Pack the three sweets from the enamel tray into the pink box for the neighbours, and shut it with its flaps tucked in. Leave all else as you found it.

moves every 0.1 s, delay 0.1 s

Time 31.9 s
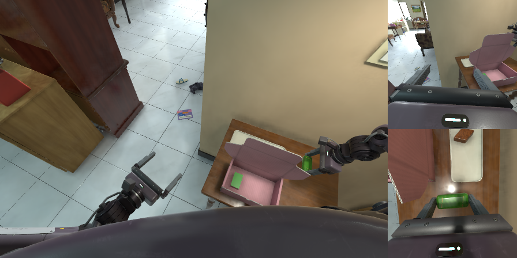C558 R619680316471595512539500592079e622582243 L476646304558525578578510438110e377584246

R506489450499500501500e497497456
R492496448e491502453
R476502448499501500500e484508450
R462508454498501500500e480510456
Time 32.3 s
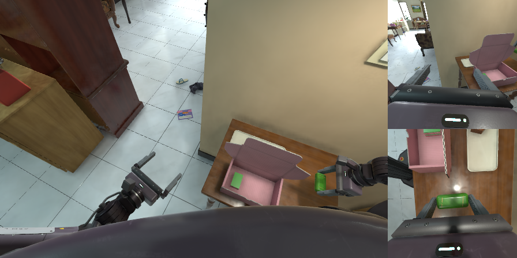C558 R621676292470595511539501592079e621580224 L476646304558525578578510438110e377584246

R452511465497501501500
R446513484
R444514504499501501500
R445513519500501500500
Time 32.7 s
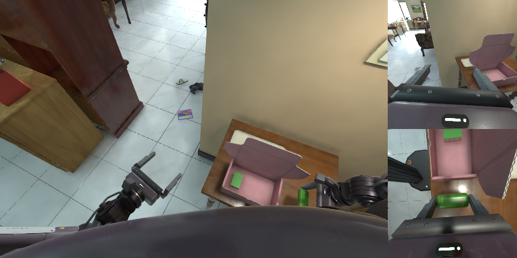C558 R600681282470595509540504592079e613585209 L477646305558525578578510438110e377584247

R448511527502501499500
R457508526503501499500
R468506520503501499500e497513513
R482503510503501500500e500505508
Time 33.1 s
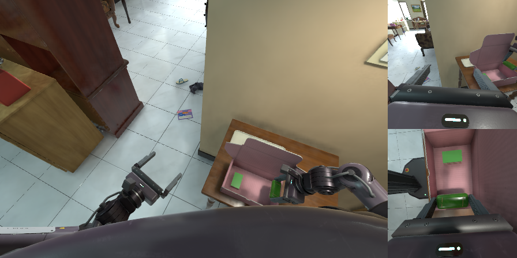C558 R580686292471595511542502591079e610594214 L477646304558525578578510438110e377584246

R494500503
hold
R500499499
R500500499
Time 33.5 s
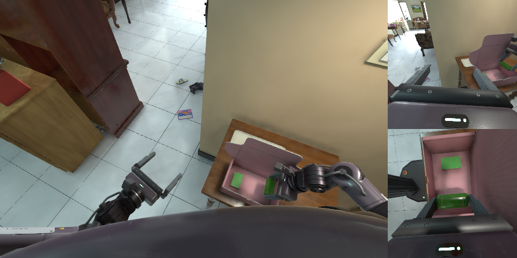C558 R577687295471595513542500591079e610595216 L477646304558525578578510438110e377584246

R500512499
R500529499
R500539499
R500539499500500499518
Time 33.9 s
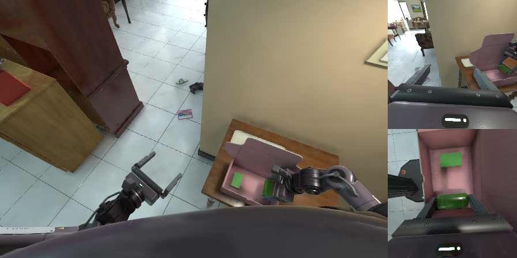C558 R577695294471595513542500591079e609597218 L477646304558525578578510438110e377584246

R500531499
R500522499
R500511499
R500503499
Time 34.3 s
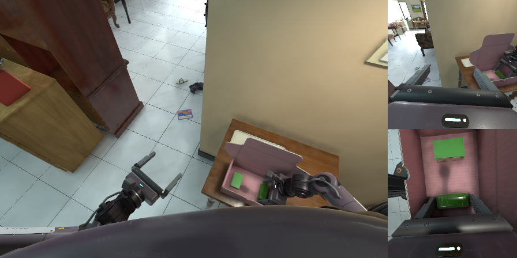C558 R577707294472595513542500591086e605603221 L477646304558525578578510438110e377584246

hold
hold
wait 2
R499483499
R500466498500500500497
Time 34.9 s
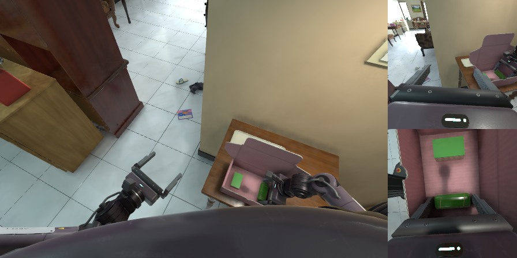C558 R577707294472595513542500591097e605603221 L477646304558525578578510438110e377584246

R505457495
R512456489e512477483
R527466478501500500497
R542480468501499500500
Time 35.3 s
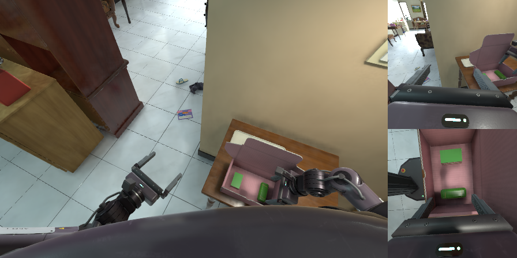C558 R581690291472595514542499591091e610595216 L477646304558525577578510438110e377584246

R551487466501498500497e502476474
R555488473501498499500e490494477
R553490493501498499497e494506496
R549491517502498498500e509504519
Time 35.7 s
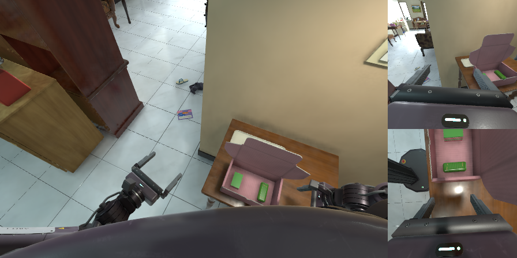C558 R603684279473595514540498592085e609586204 L477646305558525578578510438110e377584246

R541492541502497498497e520502539
R532494554502496498500
R526496560502496497497
R522496561503495496500
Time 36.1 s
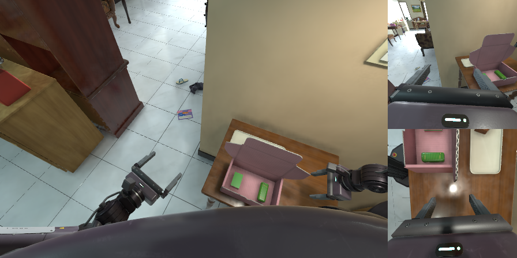C558 R620681298474595516535494593079e616587218 L476646305558525578578510438110e377584246

R513497562506491493497
R500499562509487490500
R482504557511481486497
R466508550511476483500
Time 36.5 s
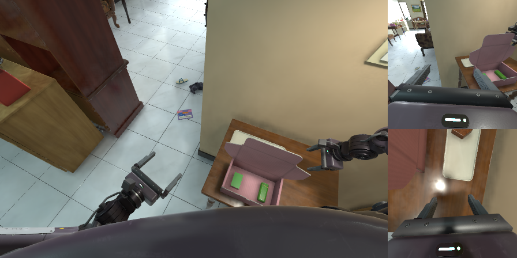C558 R624681325482596522518481597073e619587241 L476646304558525578578510438110e377584245

R452511539507474483497
R444512530503473484500e482522524
R440513523498473487497e476524531
R439514520493473489500e469522541
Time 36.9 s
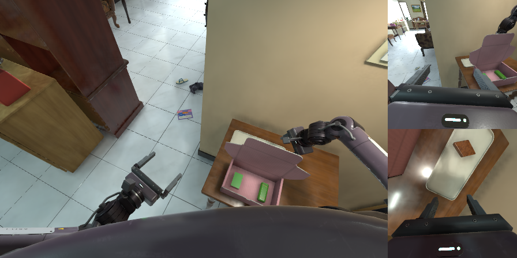C558 R603687342496597525474475593067e614594251 L477646304558525578578510438110e377583245

R441514519489473492497e461519550
R442513517487474495500
R452509513488478497497
R466505509491484499500
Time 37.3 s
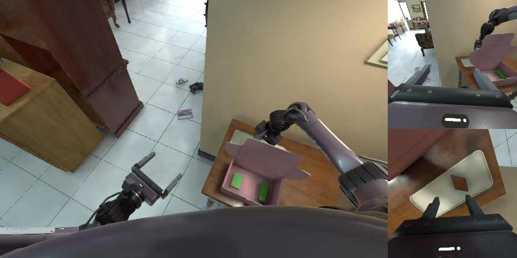C558 R578693349500600507437495578061e599603271 L477646304558525578578510438110e377584245

R482502503495491500497
hold
hold
R501499499
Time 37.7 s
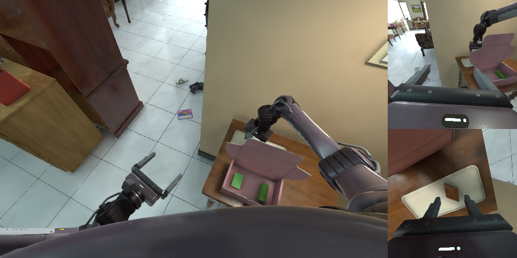C558 R572694351500600500428500570058e591603281 L477646304558525578578510438110e378584245

R500503500500500500500
R499519499500496500500
R499534497500492500497
R500534497500493500500
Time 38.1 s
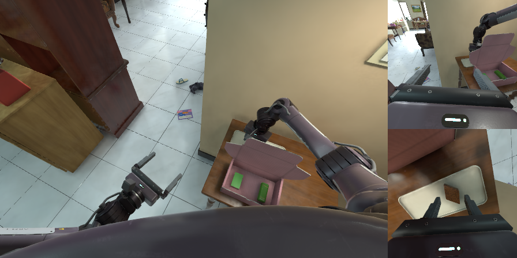C558 R572700351500600500426500567058e589603282 L477646304558525578578510438110e377584245

R500525499
R500513499
R500503499501500500497
hold
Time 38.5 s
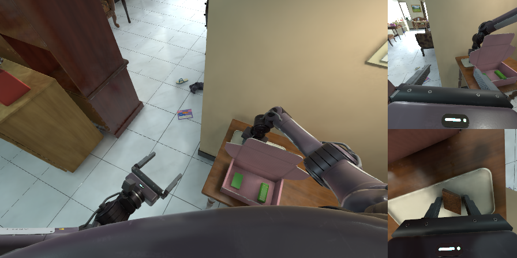C558 R572710351500600500423500563055e583604284 L477646304558525578578510438110e378584245

R500499498500500500497
hold
R500499499500500500497
hold
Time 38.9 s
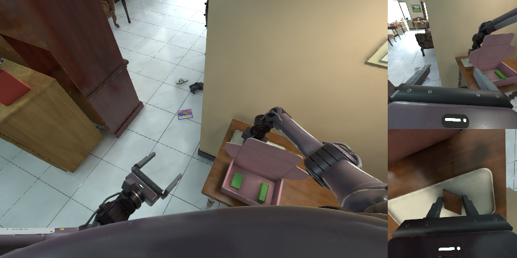C558 R572710351500600500423500563046e583604284 L477646304558525578578510438110e377584245

R500499499500501500497
hold
R500499499500500500497
hold
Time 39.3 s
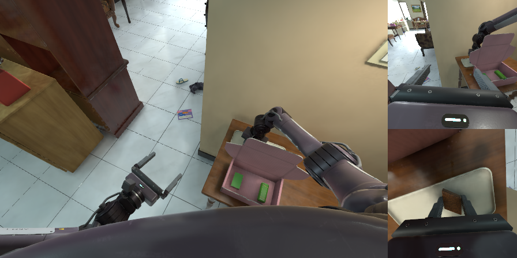C558 R572710351500600500423500564043e583604285 L477646304558525578578510438110e378584245

hold
hold
R499484498
R501470497500502500500
R514469491501511501500
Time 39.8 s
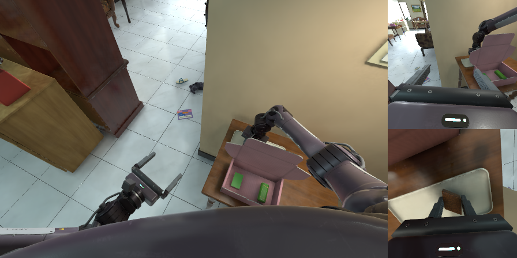C558 R572706351500600500423500564042e585604284 L477646304558525577578510438110e378584245

R526474483502522503500
R539478476503533505500
R547481471503540506500
R551482469503543506500e531495454
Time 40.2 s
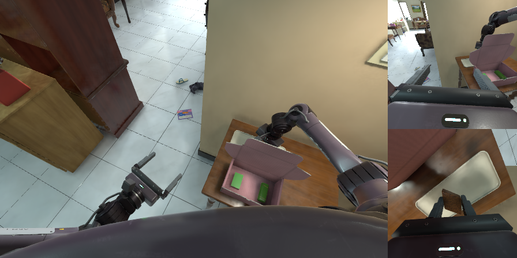C558 R582696345497600504446495584042e599603272 L477646304558525577578510438110e378584245

R551482469503544506500
R551482469503545505500
R551481470503545505500
R548482468504544506500e513489455
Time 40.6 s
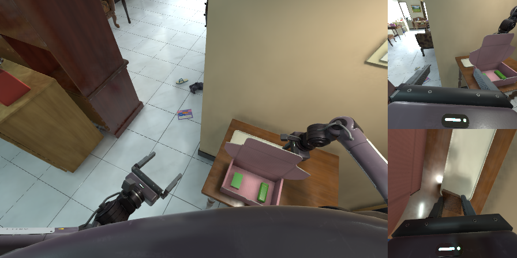C558 R607687330493599514519488597042e611599251 L477646304558525578578510438110e377584245

R544483465504544506500e505494453
R534483459503544505500e496499450
R524483453503544505500e487503445
R511484447503543505500e476507440
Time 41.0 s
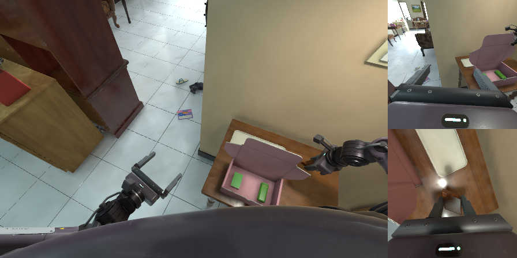C558 R624680314497597523576488564042e613595230 L476646304558525577578510438110e377584246

R499486442503542505500
R485488442503540505500
R472492446503537504500
R457498464502532504500
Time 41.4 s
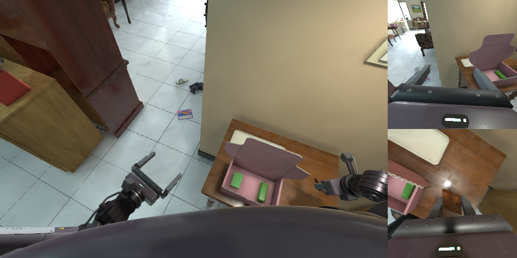C558 R622674290505596527600493507042e599598203 L476646304558525578578510438110e377584246

R446504483502526504500
R442510504501518502500
R442513518501511501500
R443513525501508502500
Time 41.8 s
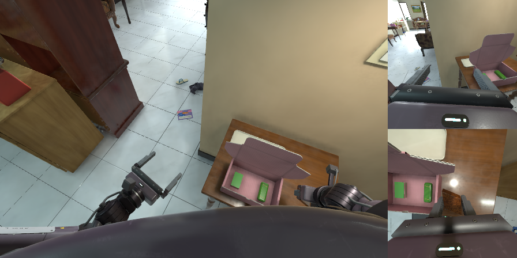C558 R600676286511596527596497472042e579601191 L477646305558525578578510438110e378584247

R444514526501507502500e499510511
R444514526501506501500e516508517
R447513523500505501500e525509524
R458510517500505501500e523509526
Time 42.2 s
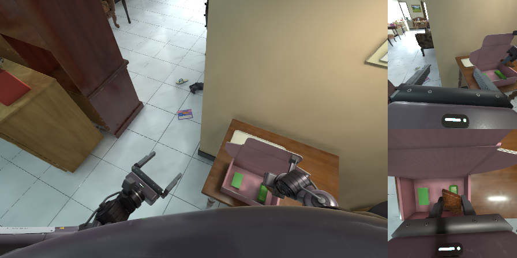C558 R575683297512596526592499462042e578606196 L477646305558525578578510438110e378584246

R470507513501504500500e516507523
R485504506e507504513
R495500501e502501504
Re499501500
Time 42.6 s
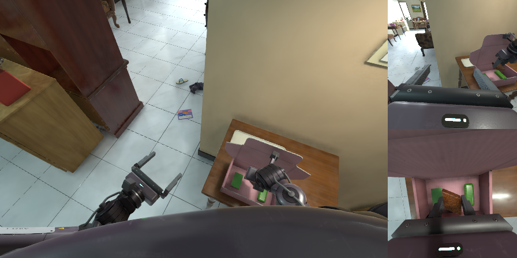C558 R564685302513596526590499457042e585609205 L477646304558525578578510438110e378584246

hold
R501500499
hold
R501508500497500502500
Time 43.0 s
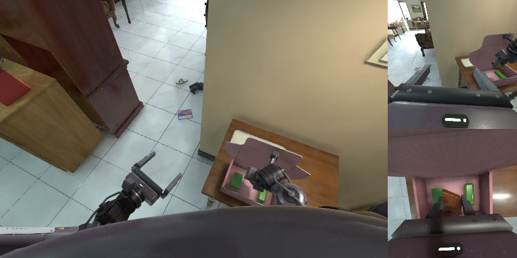C558 R564685302513596526591500458042e585609205 L477646304558525578578510438110e378584246

R501522499492500504500
R500534498488500506500
R500540498485500507500
R499536498486500506500
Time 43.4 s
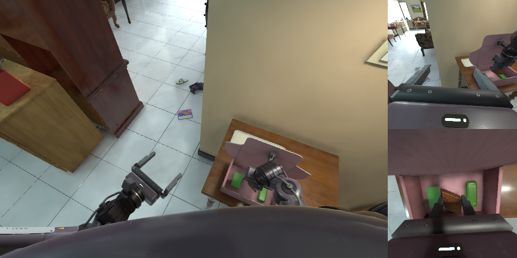C558 R565694302507598516590500457042e573616208 L477646304558525578578510438110e377584246

R499526498490500504500
R500518498495500503508
R501515498498500501500
R500511498
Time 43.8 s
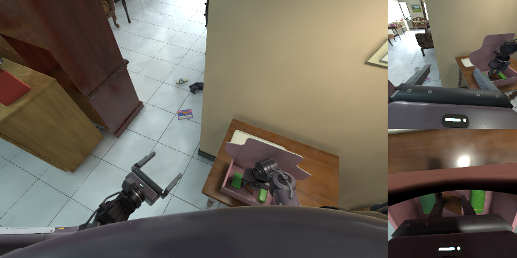C558 R564708301500600500591500458042e563622217 L477646304558525578578510438110e378584245

hold
R501500500
hold
hold
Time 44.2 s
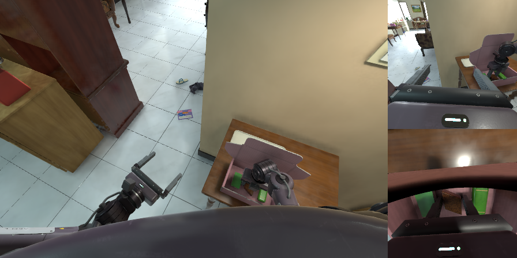C558 R564710301500600500591500458050e564622219 L477646304558525578578510438110e378584246

hold
hold
hold
hold
R501500499
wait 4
Re491501500
R501500500e485501499
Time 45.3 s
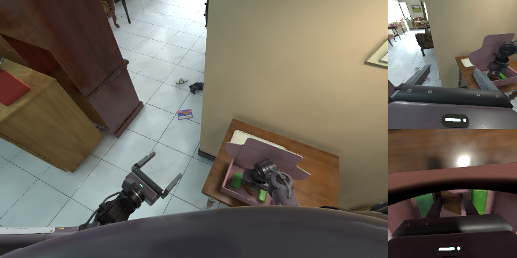C558 R565710301500600500591499457050e564622219 L477646304558525578578510438110e378584246

Re484501499
R500492499
R500476499
R500461498
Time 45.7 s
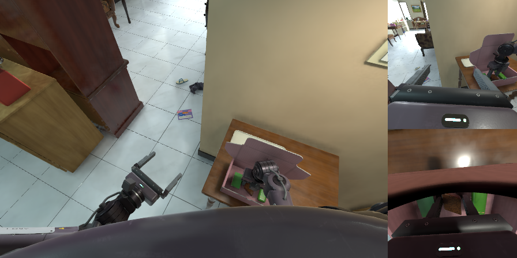C558 R565709301500600500590500457050e558622217 L477646304558525578578510438110e378584246

R499449496
R498448493
R497457492
R497472492
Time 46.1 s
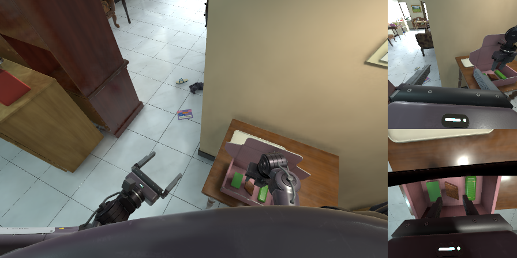C558 R564689300500600500590500457050e551620212 L477646304558525578578510438110e378584246

R498487495
hold
hold
hold
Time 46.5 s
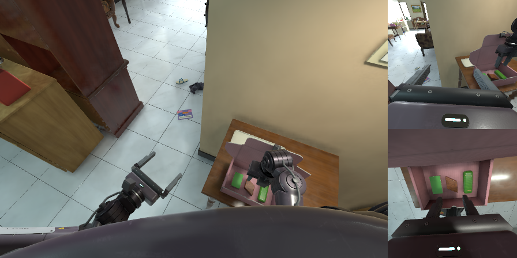C558 R563681298500600500591499457050e548619210 L477646304558525578578510438110e378584246

hold
hold
Re501499499
hold
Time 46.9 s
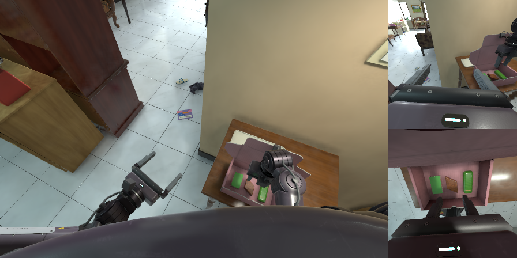C558 R563682298500600500590499457050e548619210 L477646304558525578578510438110e378584246

Re505500498
hold
Re506500499
hold
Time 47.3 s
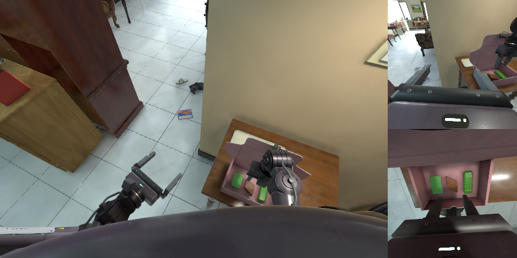C558 R563682298500600500590500457050e549619209 L477646304558525578578510438110e378584246

hold
hold
B499498498
B494493488
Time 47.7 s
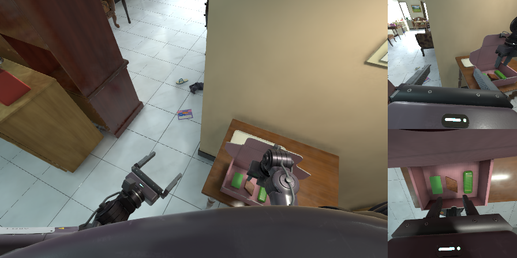C558 R563682298500600500591499458050e550619209 L477646304558525578578510438110e378584246

B486484472
R504500498 B478475455
B472468443
B467465436
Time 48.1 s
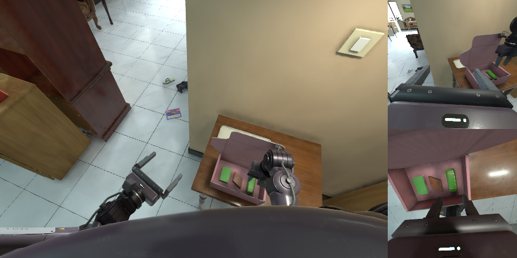C558 R565681297501600499590499457050e550619210 L478646303558525577578510438110e377584243

B466464435
B469467439
B475472448
B481480461
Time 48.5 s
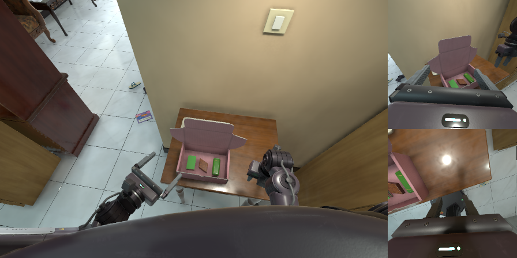C558 R562682298500600500591500458050e546619211 L476646304558525578578511438110e373584245

B489489478
hold
hold
hold
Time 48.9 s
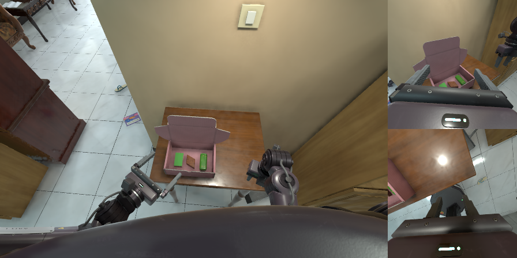C558 R562682299500600500591500458050e549619210 L476646305558525578578511438110e377584247

hold
hold
hold
hold
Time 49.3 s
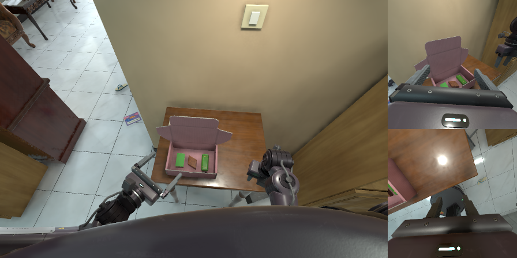C558 R563682298500600500591499457050e550619209 L477646304558525577578510438110e378584246

hold
hold
hold
R491506501508495500476 L490501509491499494460
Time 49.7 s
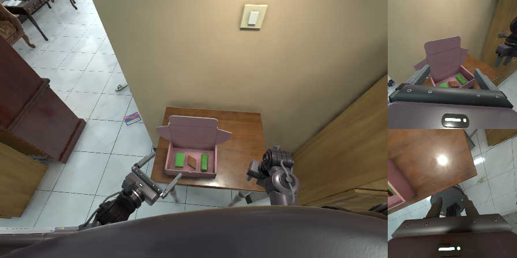C558 R563682298500600500591500457050e550619209 L477646304558525578578510438110e378584246

R481511504517489501500 L480503519480499487460
R478508509524483500500e504483469 L470505528471497481460
R480503516530479499500e518481470 L462507534465495478500
R485496523533476498500 L458507538461493478500
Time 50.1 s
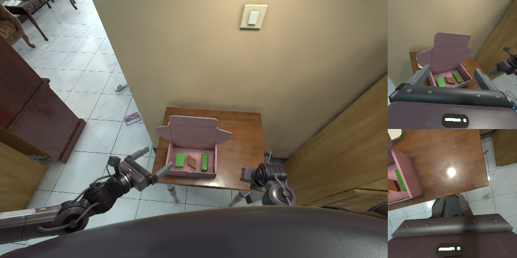C558 R556685302499596527597508477026e551614201 L467648314562536569578473444104e373574244

R490490528533474496500 L459507539459490480460
R494486532533472493500 L460508538458488482460
R496482534531470490500 L461508537458487484460
R496480536526467487500 L463507536458485486472
